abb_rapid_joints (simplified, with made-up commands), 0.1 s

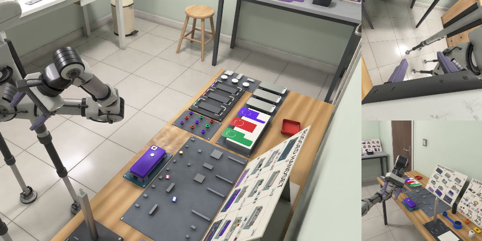R joints -34 76 34 120 28 115 -23, 446 -87 288, -61 -32 -73, -79 19 58, 76. Torso joints 491. Base. Camera 1097 -563 870, -26 71 -65, 93 37 3
MoveAbsJ [-33.5,75.7,33.7,120.5,28.0,114.5,-23.4], v10, fine, tool0;
g_MoveTo 76.0;
Set_torso [491.5];
Set_base [0.0,0.0,0.0];

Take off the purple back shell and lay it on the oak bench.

MoveAbsJ [-33.6,75.5,33.7,120.4,28.0,114.7,-23.3], v10, fine, tool0;
Set_base [4.9,4.4,0.0];
